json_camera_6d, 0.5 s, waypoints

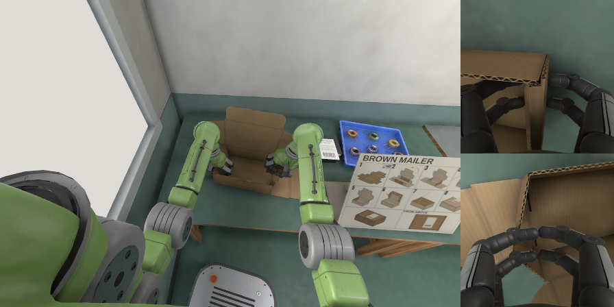R 185 73 801, -23 50 83, -92 -39 -1, 0, tips 18 -5 126, 18 9 131, -18 9 130, -18 -9 127. L -49 86 844, 13 61 78, -97 -10 24, 29, tips 18 20 129, 18 -24 128, -18 -24 128, -18 20 128. Base. Camera 1524, 0 -59 -80
{"right": {"position": [0.185, 0.073, 0.801], "rotation": [-0.323, 0.770, -0.551, -0.919, -0.393, -0.011], "gripper": 0.000, "thumb": [0.018, -0.005, 0.126], "index": [0.018, 0.009, 0.131], "middle": [-0.018, 0.009, 0.130], "ring": [-0.018, -0.009, 0.127]}, "left": {"position": [-0.049, 0.086, 0.844], "rotation": [-0.223, 0.783, -0.580, -0.967, -0.101, 0.236], "gripper": 0.029, "thumb": [0.018, 0.020, 0.129], "index": [0.018, -0.024, 0.128], "middle": [-0.018, -0.024, 0.128], "ring": [-0.018, 0.020, 0.128]}, "base": [0.000, 0.000, 0.000]}

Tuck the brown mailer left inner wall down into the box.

{"right": {"position": [0.183, 0.083, 0.810], "rotation": [-0.319, 0.761, -0.564, -0.915, -0.402, -0.025], "gripper": 0.002, "thumb": [0.018, -0.008, 0.129], "index": [0.018, 0.009, 0.131], "middle": [-0.018, 0.008, 0.129], "ring": [-0.018, -0.010, 0.130]}, "left": {"position": [-0.049, 0.084, 0.844], "rotation": [-0.221, 0.786, -0.577, -0.925, 0.018, 0.380], "gripper": 0.000, "thumb": [0.018, 0.000, 0.120], "index": [0.018, 0.003, 0.117], "middle": [-0.018, 0.004, 0.117], "ring": [-0.018, -0.007, 0.114]}, "base": [0.000, 0.000, 0.000]}
